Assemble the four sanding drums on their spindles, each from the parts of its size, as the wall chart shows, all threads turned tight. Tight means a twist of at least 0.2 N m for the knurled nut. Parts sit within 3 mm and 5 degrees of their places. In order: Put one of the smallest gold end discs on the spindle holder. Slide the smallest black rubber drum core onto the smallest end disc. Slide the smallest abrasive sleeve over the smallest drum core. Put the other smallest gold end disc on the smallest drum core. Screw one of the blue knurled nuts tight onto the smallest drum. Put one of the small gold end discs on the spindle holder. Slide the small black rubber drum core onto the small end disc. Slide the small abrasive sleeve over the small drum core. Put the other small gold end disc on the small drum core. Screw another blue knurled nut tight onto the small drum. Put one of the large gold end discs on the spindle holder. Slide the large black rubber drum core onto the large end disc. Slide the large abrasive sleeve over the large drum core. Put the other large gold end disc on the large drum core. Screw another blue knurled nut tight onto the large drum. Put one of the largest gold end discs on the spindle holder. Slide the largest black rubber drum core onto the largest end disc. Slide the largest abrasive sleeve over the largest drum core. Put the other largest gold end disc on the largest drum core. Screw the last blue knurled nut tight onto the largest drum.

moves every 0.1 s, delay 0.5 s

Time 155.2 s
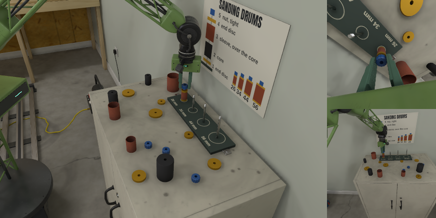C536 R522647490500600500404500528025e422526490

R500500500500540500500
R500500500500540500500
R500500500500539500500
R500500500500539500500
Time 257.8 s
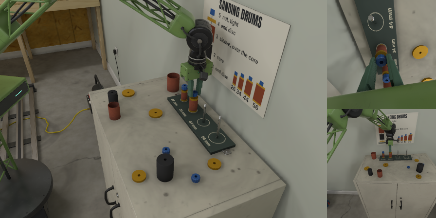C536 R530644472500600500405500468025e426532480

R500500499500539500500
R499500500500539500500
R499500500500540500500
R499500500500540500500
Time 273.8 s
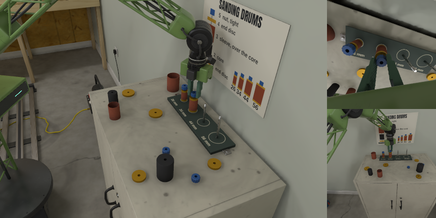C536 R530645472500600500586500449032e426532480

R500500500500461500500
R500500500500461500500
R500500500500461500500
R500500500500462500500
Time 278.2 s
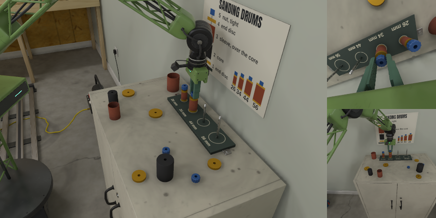C536 R530645472500600500488500599025e426532480

R500500500500539500500
R500500500500539500500
R500500500500539500500
R500500500500539500500
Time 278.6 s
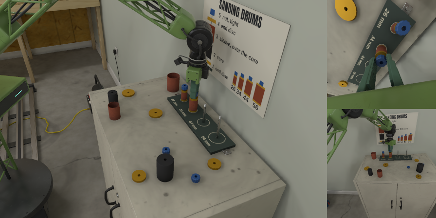C536 R530645472500600500547500588025e426532480

R500500500500539500500
R500500500500539500500
R500500500500538500500
R500500500500538500500
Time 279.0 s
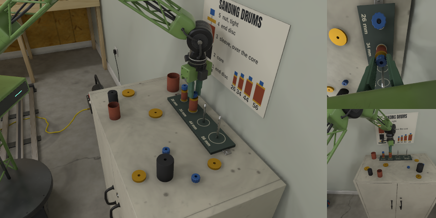C536 R530645472500600500589500546025e426532480

R500500500500539500500
R500500500500534500500
R500500500500519500500
hold
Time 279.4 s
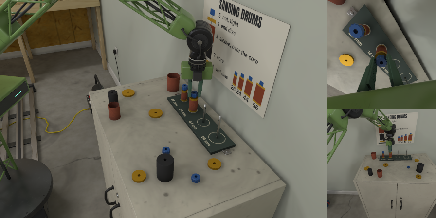C536 R530646472500600500599500488025e426532480

hold
R500500500500483500510
R500500500500466500507
R500500500500461500500
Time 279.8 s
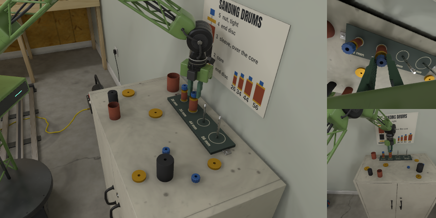C536 R530646472500600500583500444025e426532480

R500500500500460500500
R500500500500460500500
R500500500500461500500
R500500500500461500500
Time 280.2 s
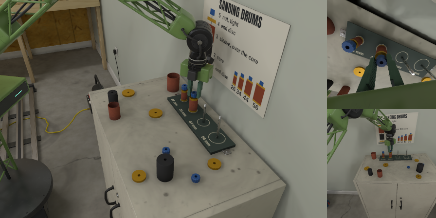C536 R530646472500600500594500467035e426532480

R500500500500461500500
R500500500500461500500
R500500500500460500500
R500500500500460500500
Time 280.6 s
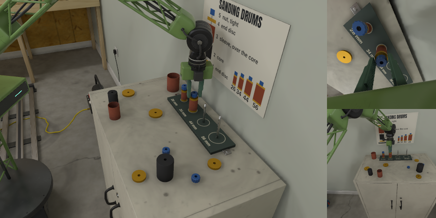C536 R530646472500600500596500527032e426532480

R500500500500461500500
R500500500500461500500
R500500500500461500500
R500500500500460500500
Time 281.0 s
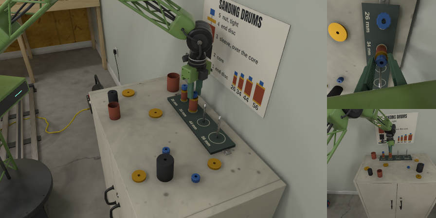C536 R530646472500600500563500578032e426532480

R500500500500460500500
R500500500500461500500
R500500500500461500500
R500500500500461500500
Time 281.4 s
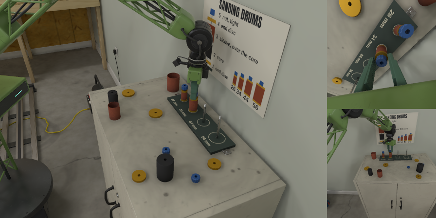C536 R530646472500600500507500600032e426532480

R500500500500461500500
R500500500500460500500
R500500500500460500500
R500500500500461500500
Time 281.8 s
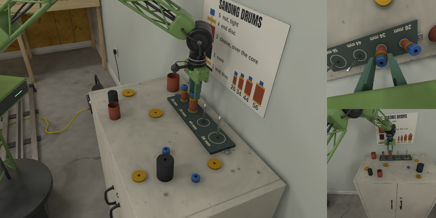C536 R530646472500600500448500586032e426532480

R500500500500461500500
R500500500500460500500
R500500500500460500500
R500500500500461500500
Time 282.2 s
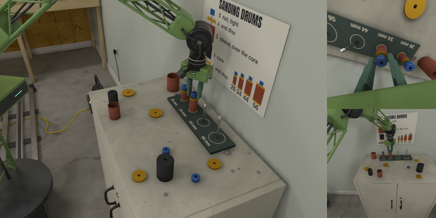C536 R530646472500600500408500540032e426532480

R500500500500461500500
R500500500500468500500
R500500500500484500500
hold
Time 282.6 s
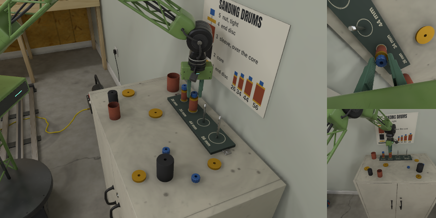C536 R530646472500600500402500480032e426532480

hold
R500500500500501500468
hold
hold
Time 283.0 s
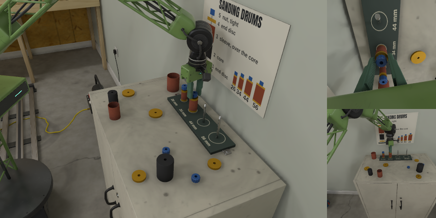C536 R530646472500600500420500440032e426532480

hold
hold
hold
R500499500500517500500
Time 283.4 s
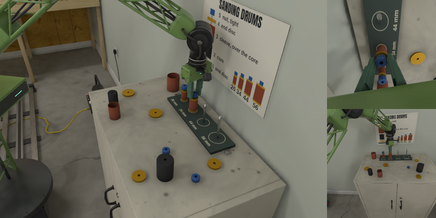C536 R530646472500600500420500440026e426532480

R500499500500534500500
R500499500500539500500
R500499500500539500500
R500499500500539500500
R500499500500540500500
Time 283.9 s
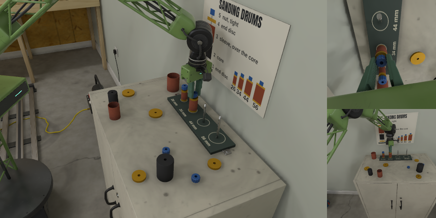C536 R530646472500600500418500443025e426532480

R500499500500540500500
R500499500500539500500
R500500500500539500500
R500500500500540500500
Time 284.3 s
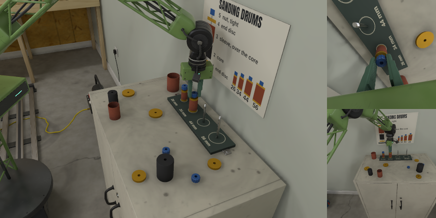C536 R530646472500600500400500499025e426532480

R500500500500540500500
R500500500500539500500
R500500500500539500500
R500500500500539500500
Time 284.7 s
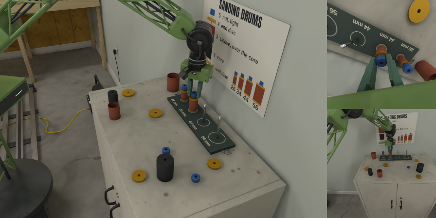C536 R530646472500600500418500557025e426532480

R500500500500540500500
R500500500500540500500
R500500500500539500500
R500500500500539500500
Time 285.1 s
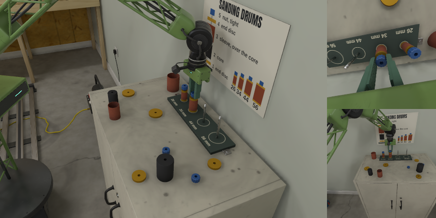C536 R530646472500600500466500594025e426532480

R500500500500540500500
R500500500500540500500
R500500500500539500500
R500500500500539500500
